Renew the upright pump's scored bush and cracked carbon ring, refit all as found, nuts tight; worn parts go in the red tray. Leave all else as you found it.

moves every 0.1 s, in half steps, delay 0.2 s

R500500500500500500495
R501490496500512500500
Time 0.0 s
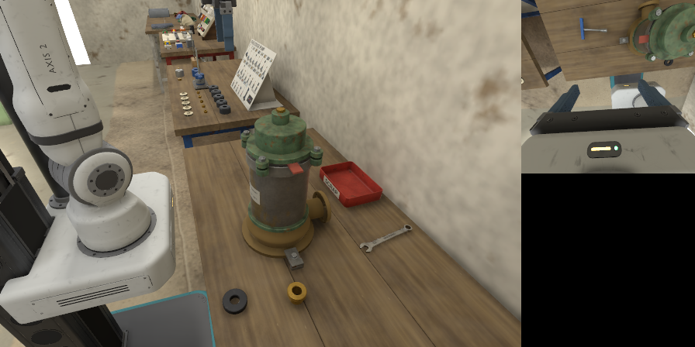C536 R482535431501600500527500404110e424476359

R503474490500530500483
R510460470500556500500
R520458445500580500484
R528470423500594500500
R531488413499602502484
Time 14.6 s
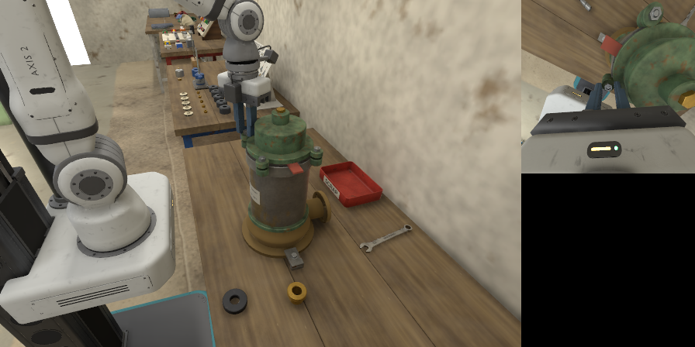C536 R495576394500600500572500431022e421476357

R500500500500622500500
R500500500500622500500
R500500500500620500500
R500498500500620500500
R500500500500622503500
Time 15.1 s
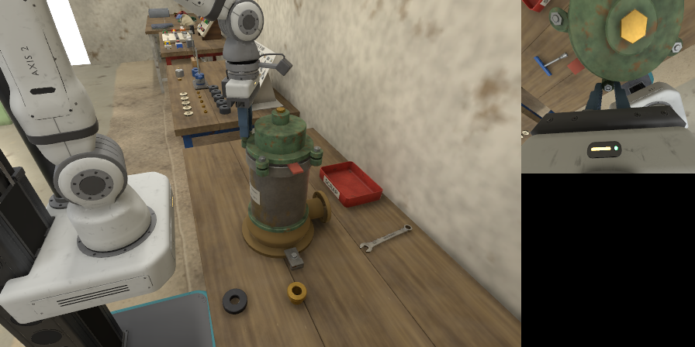C536 R495576394501600500471500404022e421476357

R500500500502622501500
R500500500500622500500
R500500500499622502500
R500500500499622502500
R500500500500622500500
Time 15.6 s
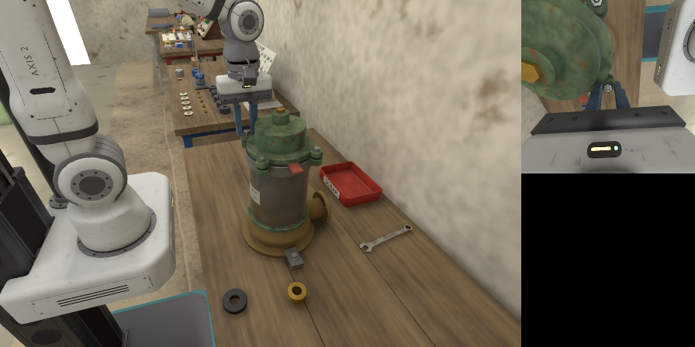C536 R495576394500600500402500482022e421476357

R498498499500612500478
R500498500500572500500
hold
hold
R500500500500500500500
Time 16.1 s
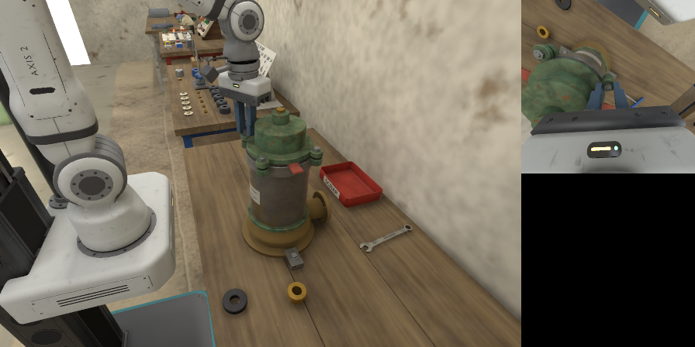C536 R495576394500600500423500564015e421476357

hold
R500500500500492500500
R500500500500450500500
R500500500500404500500
R500500500500382500500
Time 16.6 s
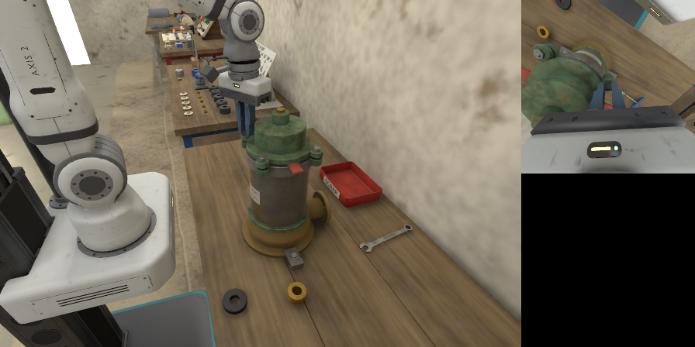C536 R495576394500600500419500559012e421476357

R500500500501378498500
R500500500501376498500
R500500500501376498500
R500500500500376500500
R500500500500376500500
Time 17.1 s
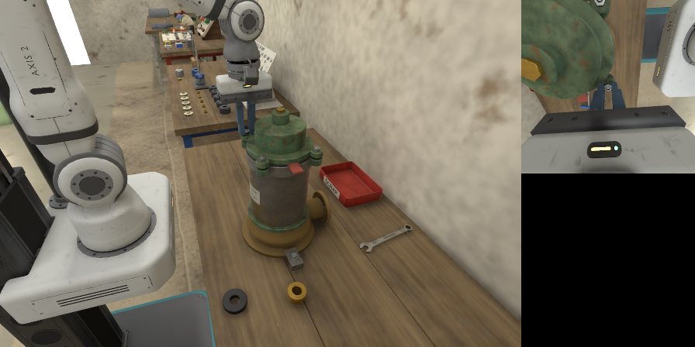C536 R495576394500600500409500458012e421476357

R500500500501374498500
R500500500501374498500
R500500500501376498500
R500500500500376500500
R500500500500376500500
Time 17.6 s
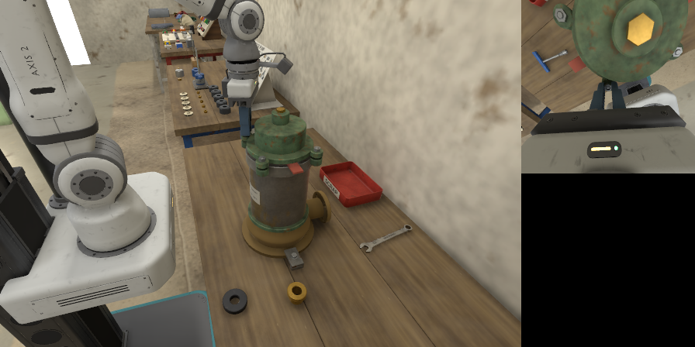C536 R495576394500600500499500400012e421476357

R500500500501376498500
R500500500501376498500
R500500500500376500500
R500500500500376500500
R500500500500376500500
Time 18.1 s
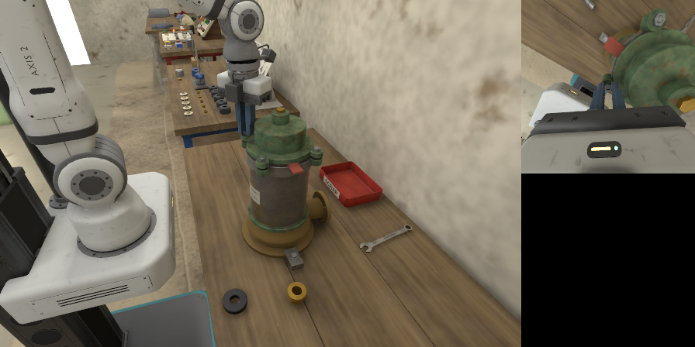C536 R495576394500600500589500455012e421476356

R500500500500376500500
R500500500501376498500
R500500500501376498500
R500500500500374500500
R500500500500374500500
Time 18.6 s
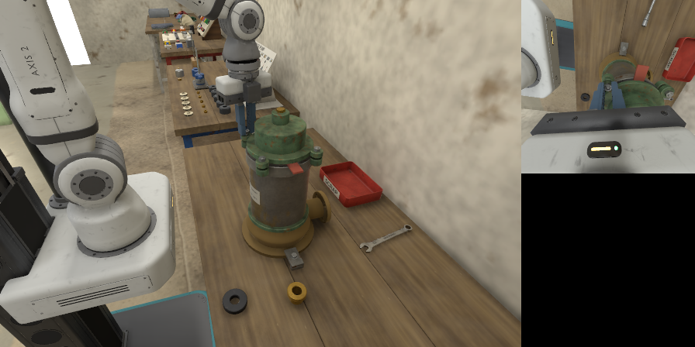C536 R495576394500600500580500561012e421476357

R500500500500384500510
R500500500500426500500
hold
hold
hold
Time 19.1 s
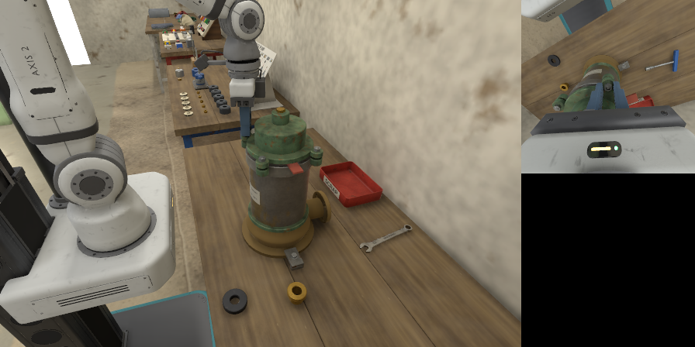C536 R496576394500600499503501600022e421476357

R500500500500500500500
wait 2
R500500500500550500500
R500500500500598500500
R500498500500620500500
R500498500500622500500
R500500500500624500500
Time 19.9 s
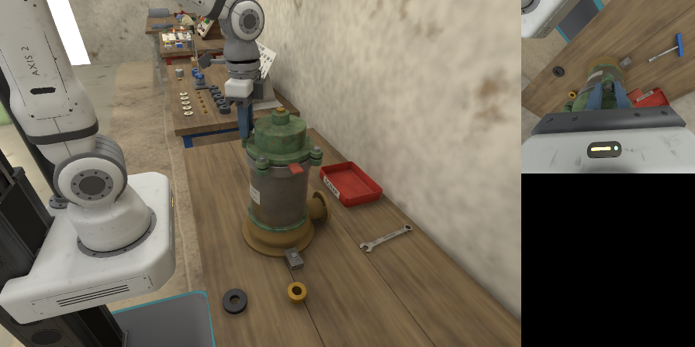C536 R496576394500600500535500594022e421476357

R500500500500622500500
R500500500500622500500
R498500499499622502500
R500500500499624502500
R500500500500624500500
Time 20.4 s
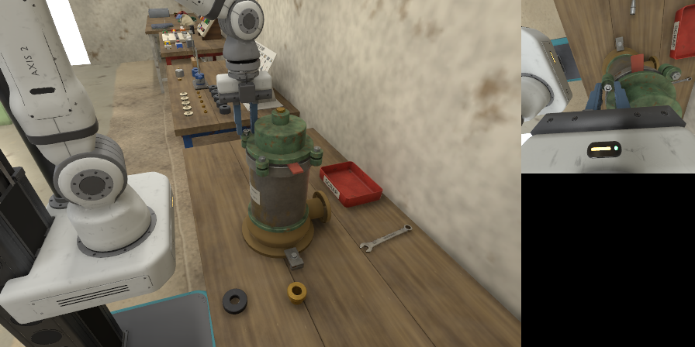C536 R496576394501600500599499511022e421476356

R500500500500622500500
R500500500500622500500
R500500500500622500500
R500500500502622501500
R500498500502624501500
